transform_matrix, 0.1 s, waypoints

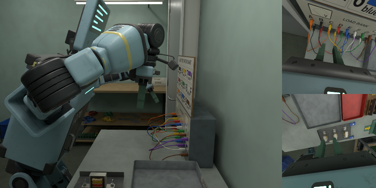R 396 -344 350, -12 1 -99, -1 -100 0, 25. L 486 205 237, 50 -2 -86, -2 -100 1, 25. Base. Camera 399 -988 508, 0 98 -19, 100 0 0
right matrix: 0.993 -0.012 -0.117 0.396 -0.011 -1.000 0.005 -0.344 -0.117 -0.004 -0.993 0.350; gripper: 0.025
left matrix: 0.865 -0.017 0.502 0.486 -0.010 -1.000 -0.018 0.205 0.502 0.010 -0.865 0.237; gripper: 0.025
base: 0.000 0.000 0.000

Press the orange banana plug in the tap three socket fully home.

done
